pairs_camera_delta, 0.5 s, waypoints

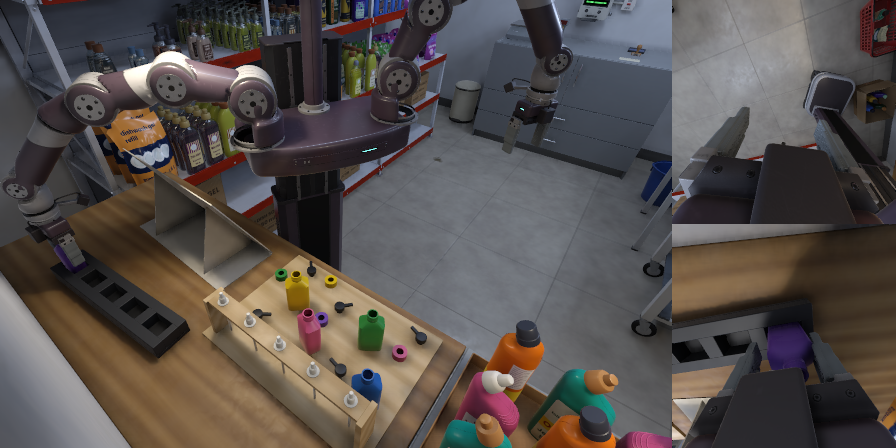R -702 79 962, -1 77 64, -84 -35 41, 70. L 513 -219 1005, -1 77 64, -92 24 -30, 94. Base. Camera 762, 1 -77 -64

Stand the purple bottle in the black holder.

R: position x=+0 y=-8 z=-6 rotation rx=-0.2 ry=+0.8 rz=-0.2 grip=+4 | L: position x=+0 y=+0 z=+0 | base forward=+0 left=+0 turn_left=+0.0
